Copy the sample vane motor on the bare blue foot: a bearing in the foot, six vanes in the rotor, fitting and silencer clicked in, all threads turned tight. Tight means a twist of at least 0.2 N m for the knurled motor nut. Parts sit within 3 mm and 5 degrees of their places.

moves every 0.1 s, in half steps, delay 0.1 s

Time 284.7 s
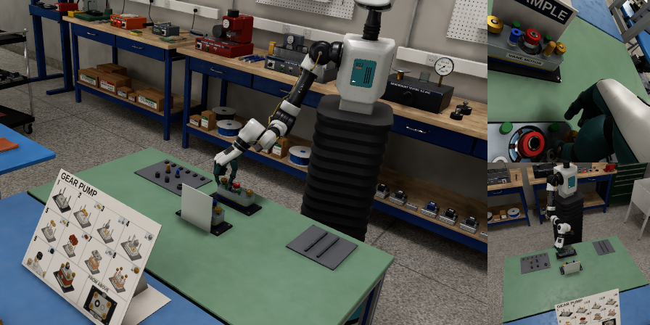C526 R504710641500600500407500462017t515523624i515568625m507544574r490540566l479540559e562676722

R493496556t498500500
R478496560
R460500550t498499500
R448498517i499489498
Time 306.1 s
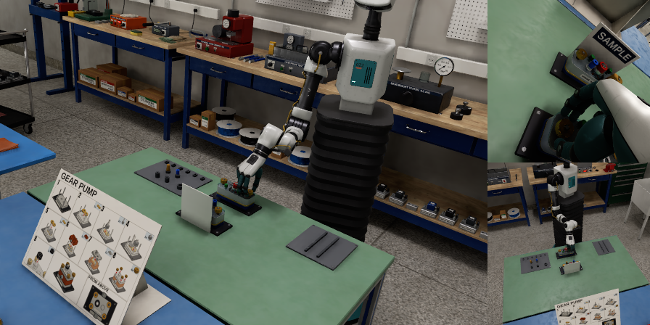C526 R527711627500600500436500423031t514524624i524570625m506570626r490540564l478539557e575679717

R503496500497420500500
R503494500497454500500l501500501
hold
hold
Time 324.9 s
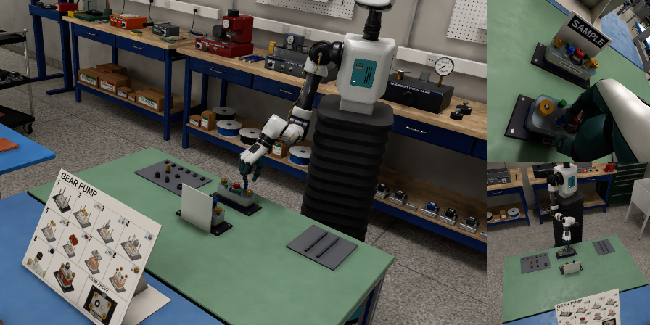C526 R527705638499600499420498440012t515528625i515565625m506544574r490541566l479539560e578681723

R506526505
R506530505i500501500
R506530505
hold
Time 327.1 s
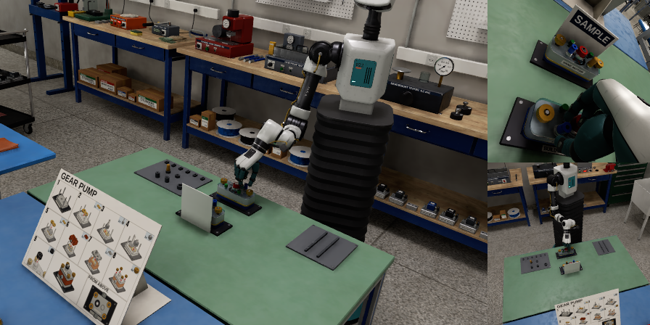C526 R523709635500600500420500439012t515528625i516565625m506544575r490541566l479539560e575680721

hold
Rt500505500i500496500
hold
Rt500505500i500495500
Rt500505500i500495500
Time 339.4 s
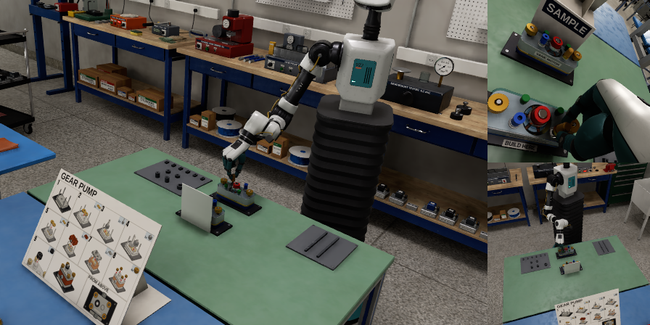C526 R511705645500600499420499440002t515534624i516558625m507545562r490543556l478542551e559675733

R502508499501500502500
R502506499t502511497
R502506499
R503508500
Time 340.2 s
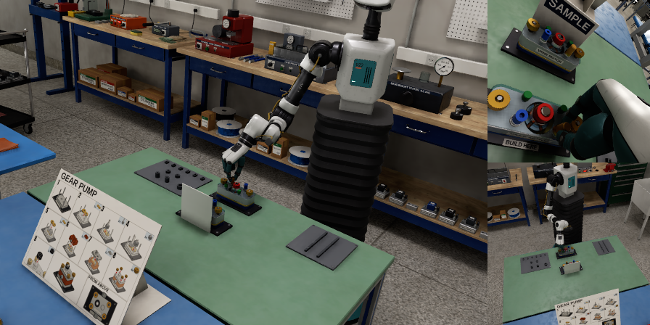C526 R510708645499600500420499440000t516535624i517557625m507545562r489543556l478542551e560676733

hold
Rt501505498i500495498
Rt500501500i500499500
Rt500499500i500501500
Rt500497500i500504500
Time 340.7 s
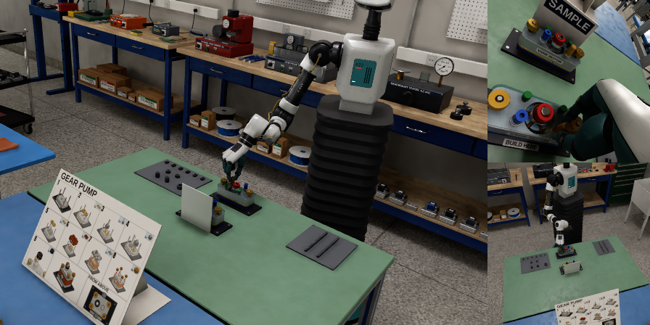C526 R510708645499600500420499440003t515534624i516558625m507545562r489543556l478542551e560676733

Rt500495500i499506500m500500502r500499502l500499501
Rt500494500i499507500m500499507r501497503l501497503
Rt500497500i499504500m500499505r500498506l500499504
Rm500498505r500499504l500499503
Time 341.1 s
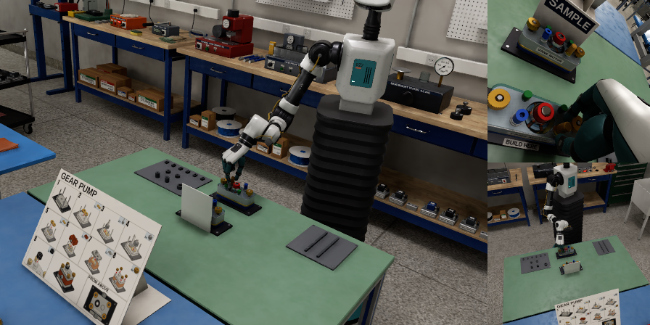C526 R510709645499600500420499440010t515529624i516564626m507544565r490541558l478541552e560676733

R502490499m500500505r500500503l500500506
R502480499r500500502
R502472499m500501504r500500502
R503468500r500500502
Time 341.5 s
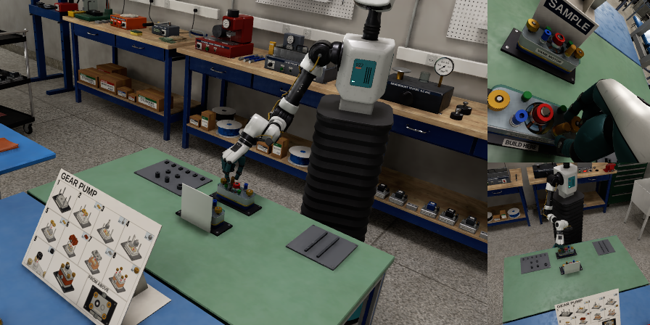C526 R510707645499600500420499440012t515528624i515566626m507543571r490540562l478539558e560676733

R507474502m499500502r500500502
R515484509r500500502
R520494513r500500502
R524496515
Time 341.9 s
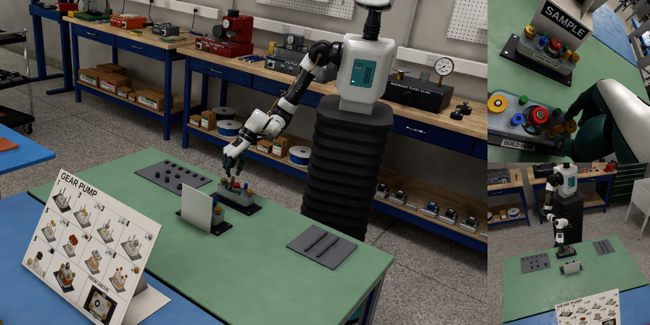C526 R511703645499600500420499440012t515528624i515566626m506543574r490540565l478540559e559675734

R520496513
hold
hold
hold
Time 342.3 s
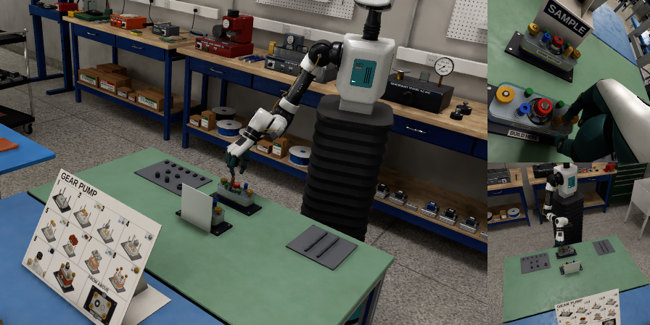C526 R514703648499600500420499440012t515528624i515566626m506543574r490540566l478540559e561676736

R502498499
hold
hold
R502500499
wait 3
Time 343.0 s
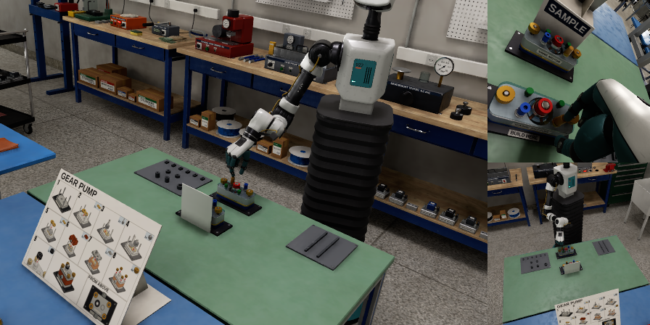C526 R514703648499600500420499440012t515528624i515566626m506543574r490540566l478540559e561676736

R503496500
R503494500
R503498500
R503502500
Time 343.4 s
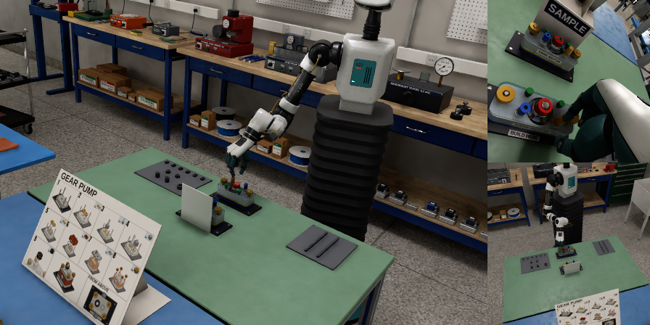C526 R514703648499600500420499440012t515528624i515566626m506543574r490540566l478540559e561676736

R503508500
R503510500
R504514502502500499500
R504518502
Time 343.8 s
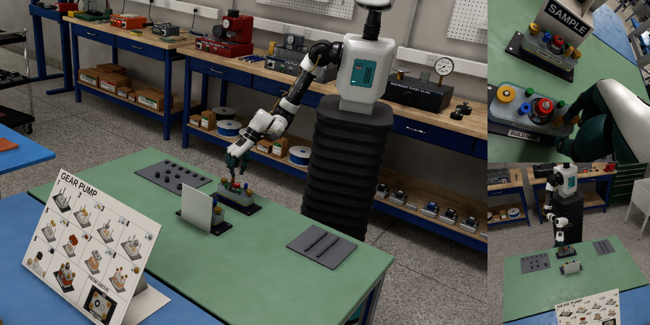C526 R514704648499600499420498440011t515528624i515565625m506543574r490540566l478540559e561676736

R505522504
R505526504
hold
hold
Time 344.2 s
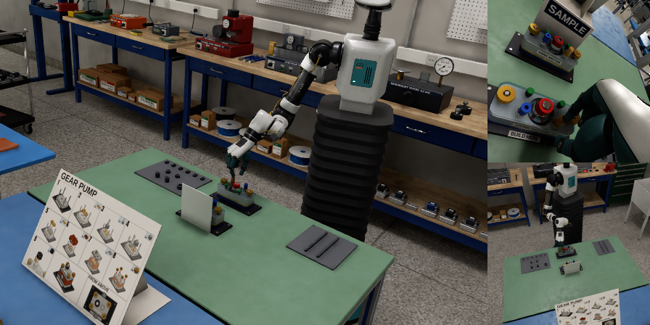C526 R515704648498600498420497440011t515528624i515565625m506543574r490540566l478540559e562676737

R504516502i500501501
R504508502
R503500500i500502501
R502492499
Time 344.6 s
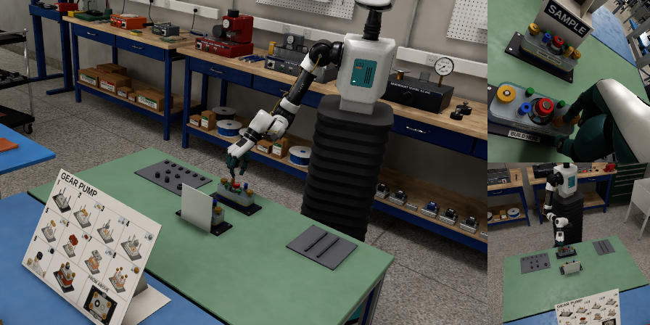C526 R515704648498600499420497440011t515528624i515565625m506543574r490540566l478540559e561676737

R495492494
R487492487
R482494483i500499500
R482496483
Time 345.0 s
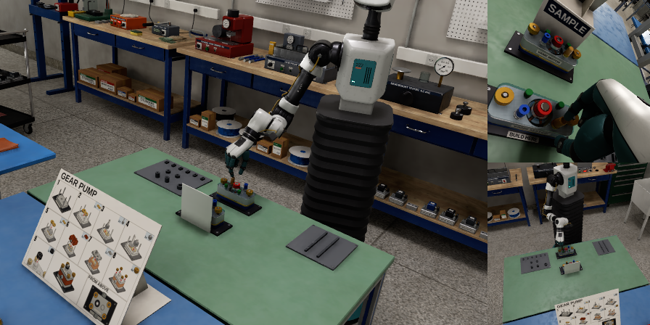C526 R513703647499600500420500440012t515528624i515567626m506543574r490540566l478540559e560676735

R490508490
R498518497
R503526500
R503524500
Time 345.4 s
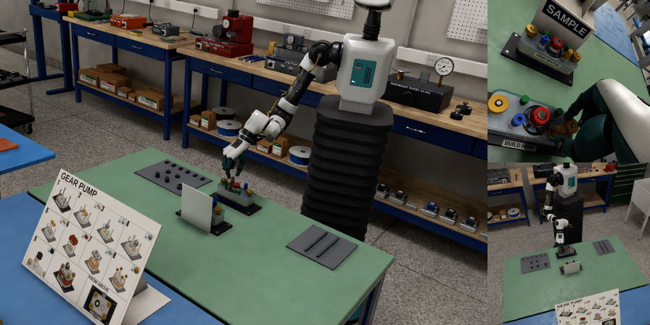C526 R511705645500600500420500440012t515528624i515566626m506543574r490540566l478540559e559675733

hold
hold
R502498499
hold
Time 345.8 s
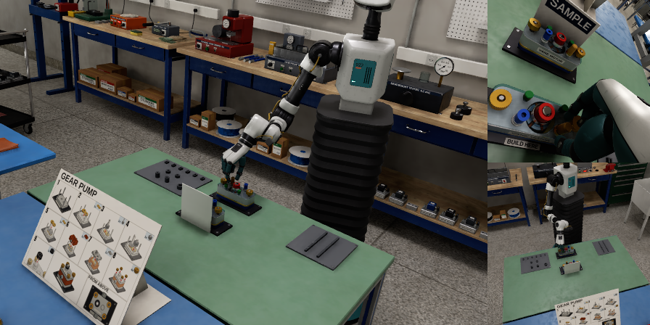C526 R511708645500600500420500440012t515528624i515566626m506543574r490540566l478540559e560676733

hold
Rt500504500i500493499
hold
Ri500494500
Rt500504500i501496500
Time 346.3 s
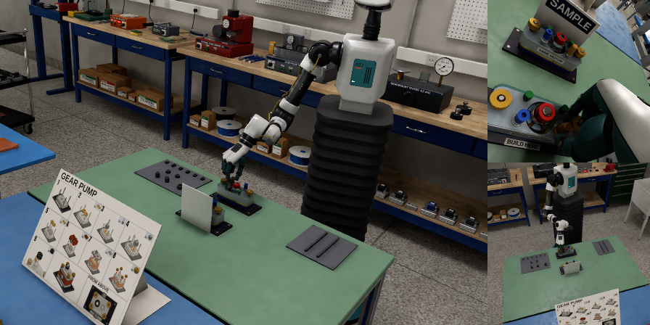C526 R511709645500600500420500440007t515530624i515561625m506543574r490540566l478540559e561676733

Ri501496500
Rt500504500i500500499
Rt500502499i500496499
Rt500506498i501492497m500500498r500500498l501500499
Rt501510496i502487496m501500497r500500497l501500497
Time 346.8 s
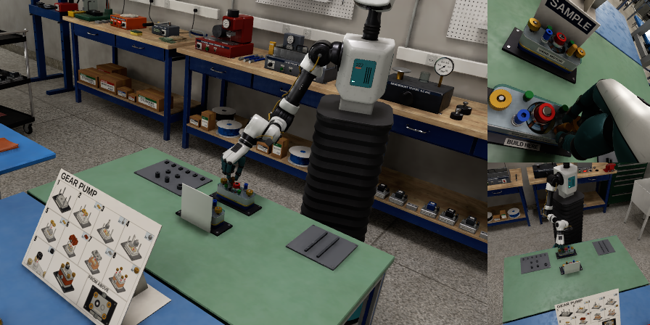C526 R511709645500600500420500440003t515533624i516559625m506543574r490540566l478540559e561676733

Rt501511496i502486495
Ri502487496m500500497r500500497
Rt501511497i502488496m500500497r500500497l500500498
Rm500500497l500500498
Rm500500497r500500497l500501498
R503494500
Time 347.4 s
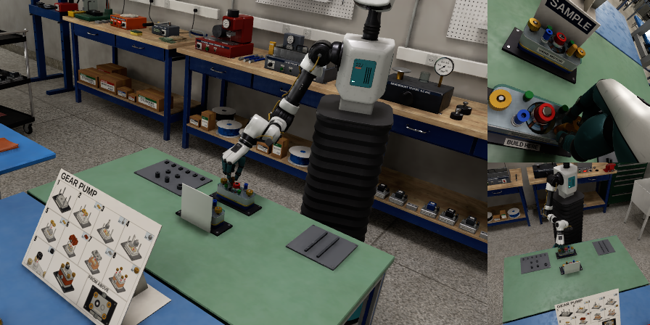C526 R511709645500600500420500440002t515534624i516558625m507544569r490540561l479540555e561676733

R503492500m500500497r500501497l500501498
R501490502
Rm500500497r500501498l500501498
hold
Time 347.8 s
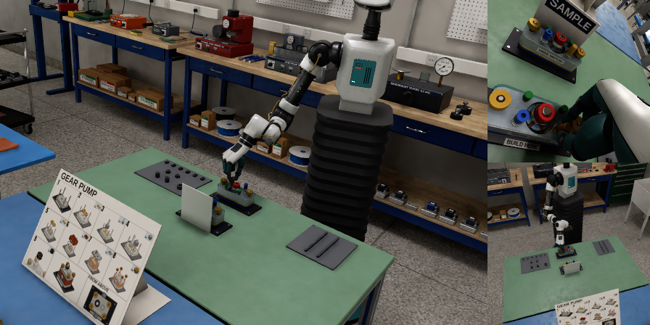C526 R511708645500600500420500440002t516534624i516558625m507544566r490541558l478541553e560676733

Rm500501497r500501499l500501498
hold
R503496500
Rr499501499
hold
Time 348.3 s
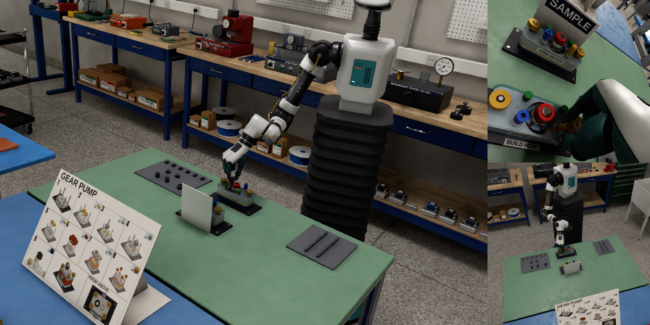C526 R511708645500600500420500440002t516534624i516558625m507545563r490542557l478542551e560676733

hold
R503496500
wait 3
Rr500501500
Rt500505498i501494498
Rt500499500i500501500r500499500
Rt500498500i500502500r500499500
Rt500496500i499504500
Rt500494500i499506500m500499503r500499502l500499502
Rt500496500i499506500m500500504r500499504l500499503
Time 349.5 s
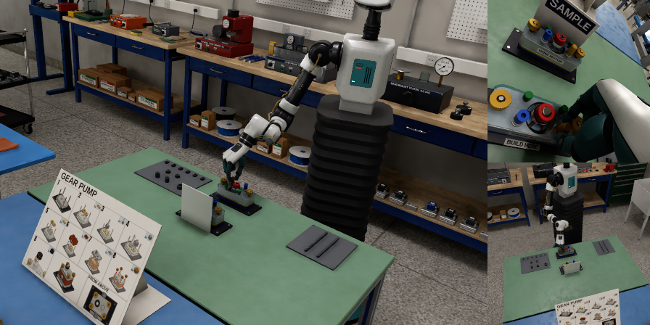C526 R511708645500600500420500440007t515531624i516561625m507545563r490542556l478542551e560676733

Ri500504500m500499508l501498506
Ri500501500r500499506l501499503
Rm500501504
Rm500500502r500500504l500500502
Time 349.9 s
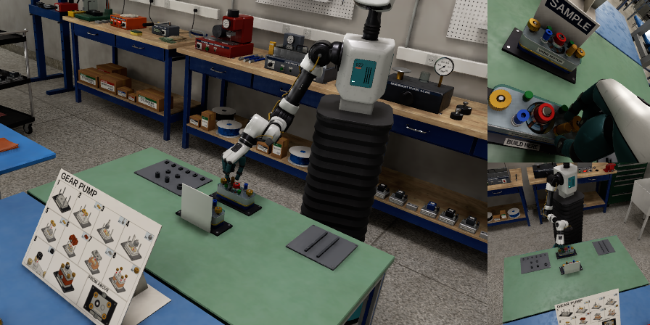C526 R511708645500600500420500440012t515528624i515566626m507544570r490541561l478540556e560676733

Rm499500502r500500502
Rr500500502
Rm500500502l500500502
R502492499t500493501i500508500m500500502r500500501
R501466502t500486501i500514500
R498434504t500487500l501499501
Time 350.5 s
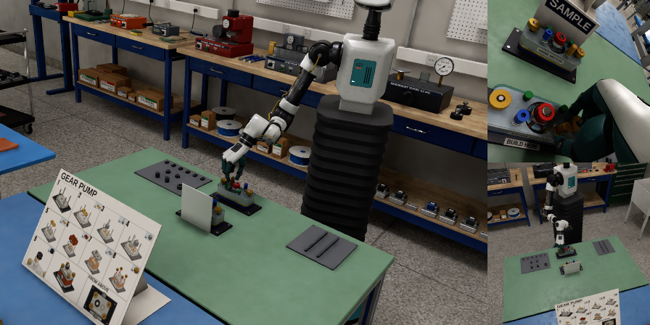C526 R511708645500600500420500440014t515526624i515567626m506544573r490540566l478540559e560676733

R489406511
R474402522
R458420537
R449444549
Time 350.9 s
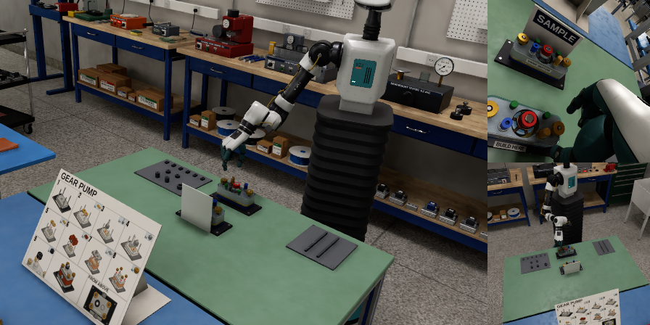C526 R508694647499600500420499440033t515514624i515580626m506544574r490540566l479539559e551671735

R448462550
R453476544499500498500
R459486539
R471494528
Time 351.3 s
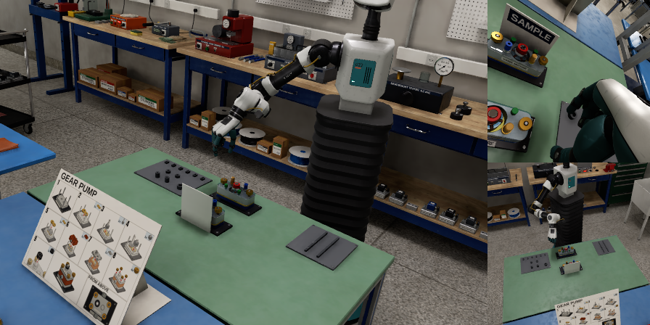C526 R498686656499600500420499440033t515514624i515580626m506544574r490540566l479539559e530651750

R485496514
hold
hold
hold
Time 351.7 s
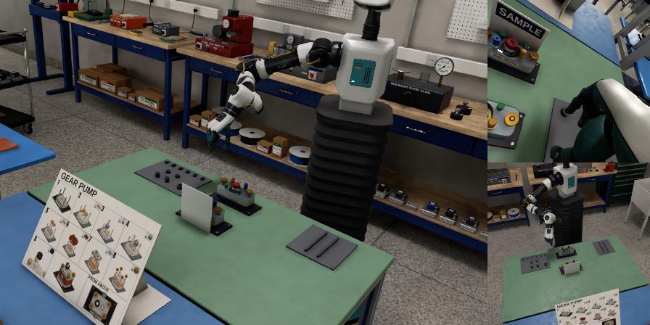C526 R494685660500600499420500440033t515514624i515580626m506544574r490540566l479539559e521633757

hold
hold
hold
hold
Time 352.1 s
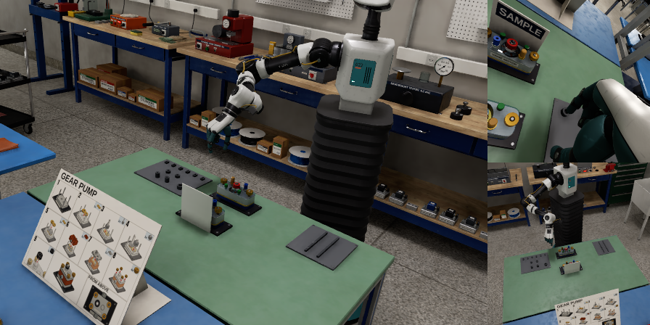C526 R494685660500600500420500440033t515514624i515580626m506544574r490540566l479539559e521633757

R503496498
hold
hold
hold
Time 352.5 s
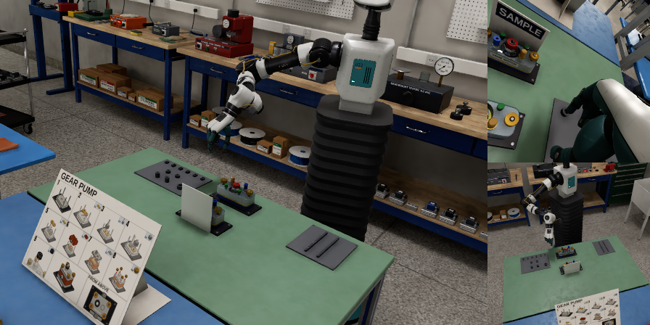C526 R494685660500600500420500440033t515514624i515580626m506544574r490540566l479539559e521633756

done
